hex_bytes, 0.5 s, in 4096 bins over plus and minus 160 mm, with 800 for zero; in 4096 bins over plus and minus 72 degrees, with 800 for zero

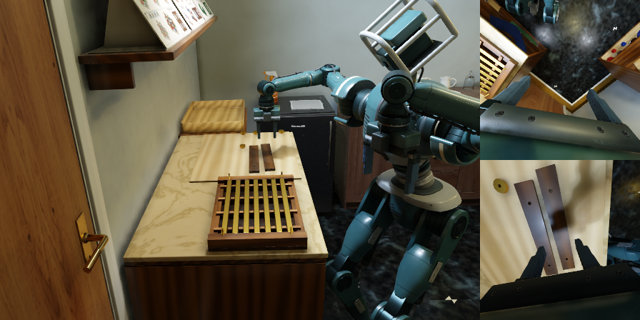R 91 593 1646, 0 100 0, 100 0 2, 57. L 317 408 816, 1 100 0, 48 0 -88, 110. Base. Camera 708, -2 39 92, 100 4 0

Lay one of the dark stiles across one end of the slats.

8298068958008008007B5800800800800800800000800800800
